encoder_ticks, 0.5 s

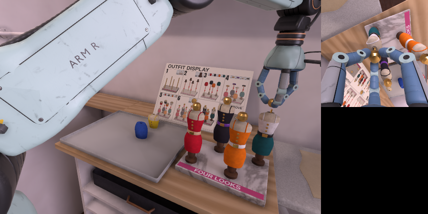R joints 54 42 49 4 86 -160, 378 -504 229, -1 0 -100, -28 96 0, 20, tips 0 -17 146, 16 9 146, -16 9 146. Torso joints 303. Base. Camera -143 -244 385, 93 11 -36, 13 -99 3
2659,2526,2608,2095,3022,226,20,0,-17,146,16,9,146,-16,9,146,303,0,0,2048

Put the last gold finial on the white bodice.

2660,2525,2630,2100,3000,222,5,0,-10,143,4,4,140,-4,5,141,303,0,0,2048
